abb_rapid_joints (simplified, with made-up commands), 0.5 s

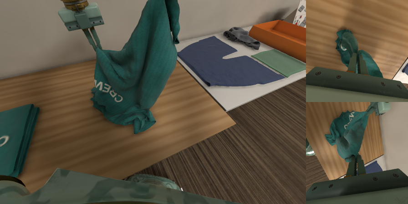R joints 139 17 -79 89 -103 106 -74, 476 18 414, 32 32 -89, 79 43 44, 4. L joints 131 46 -106 85 -109 115 30, 565 288 240, 2 -4 -100, 52 -85 5, 6. Torso joints 224. Base. Head 9 54. Camera 189 11 447, 58 9 -81, 15 -99 0
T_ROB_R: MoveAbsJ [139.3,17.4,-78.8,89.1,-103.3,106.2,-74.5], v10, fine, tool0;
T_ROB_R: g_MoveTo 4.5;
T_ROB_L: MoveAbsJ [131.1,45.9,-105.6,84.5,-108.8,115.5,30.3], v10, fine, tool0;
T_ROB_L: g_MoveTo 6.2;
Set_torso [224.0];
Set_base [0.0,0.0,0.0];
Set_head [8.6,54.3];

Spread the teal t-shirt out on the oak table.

T_ROB_R: MoveAbsJ [134.3,24.6,-84.2,95.4,-105.7,104.3,-78.7], v200, fine, tool0;
T_ROB_R: g_MoveTo 0.0;
T_ROB_L: MoveAbsJ [122.7,41.1,-102.3,82.3,-108.3,107.1,37.5], v150, fine, tool0;
T_ROB_L: g_MoveTo 5.1;
